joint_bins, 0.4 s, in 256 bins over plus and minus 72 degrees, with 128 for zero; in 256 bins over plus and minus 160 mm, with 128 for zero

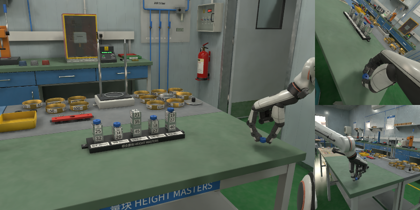R joints 43 -7 121 21 72 -112, 446 -181 821, -1 1 -100, 87 49 0, 17, tips 22 48 176, 34 86 178, 9 87 177, -14 61 79, -31 60 72. Torso joints 267. Base. Camera -243 532 1219, 89 -36 -29, -38 -93 1

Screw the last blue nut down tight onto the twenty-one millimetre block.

112 121 119 120 131 152 4 128 128 128 128 128 128 128 128 128 128 128 128 128 128 128 128 128 128 128
